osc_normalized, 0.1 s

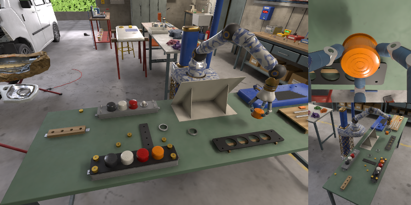R 584 176 112, 1 -1 -100, 49 87 0, 51, tips 0 -33 146, 30 17 146, -29 17 146. Base. Camera 1221 -598 700, -81 17 -57, 20 98 1

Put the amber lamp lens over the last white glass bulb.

[-0.007, -0.136, 0.038, 0.000, 0.000, 0.000, 0.49, 0.000, 0.000, 0.000, 0.000, 0.000, 0.000, 0.000, 0.000, 0.000, 0.000, 0.000, 0.000]
